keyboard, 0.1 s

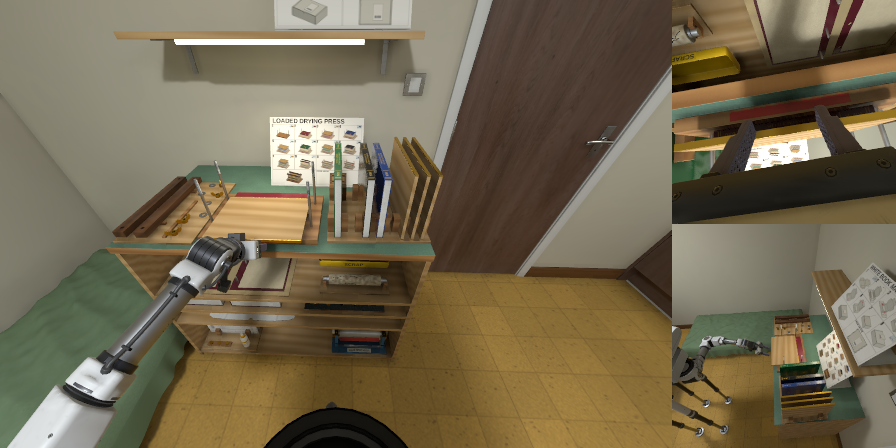R -255 495 500, 0 65 76, -100 3 -3, 70. Base. Head 0 39. Camera 552, 0 63 78, 100 0 0

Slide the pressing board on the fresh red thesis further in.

> w5
